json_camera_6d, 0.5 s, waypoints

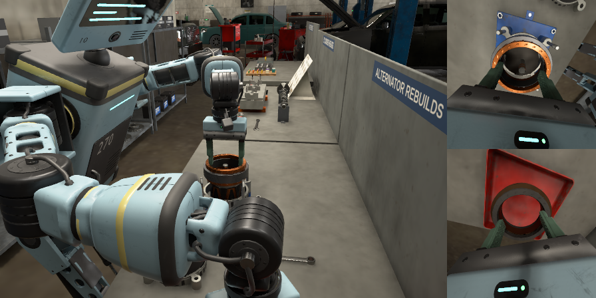R 39 292 450, 3 92 38, 94 -16 31, 72. L 7 33 899, 2 92 38, -99 -4 16, 73. Base. Camera 1397, -2 -92 -38
{"right": {"position": [0.039, 0.292, 0.450], "rotation": [-0.350, -0.347, 0.870, 0.937, -0.155, 0.314], "gripper": 0.072}, "left": {"position": [0.007, 0.033, 0.899], "rotation": [-0.163, 0.378, -0.911, -0.986, -0.044, 0.159], "gripper": 0.073}, "base": [0.000, 0.000, 0.000]}

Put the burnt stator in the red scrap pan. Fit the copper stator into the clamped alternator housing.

{"right": {"position": [0.041, 0.310, 0.458], "rotation": [-0.338, -0.348, 0.874, 0.941, -0.153, 0.303], "gripper": 0.082}, "left": {"position": [0.004, 0.033, 0.902], "rotation": [-0.165, 0.381, -0.910, -0.986, -0.039, 0.163], "gripper": 0.082}, "base": [0.000, 0.000, 0.000]}
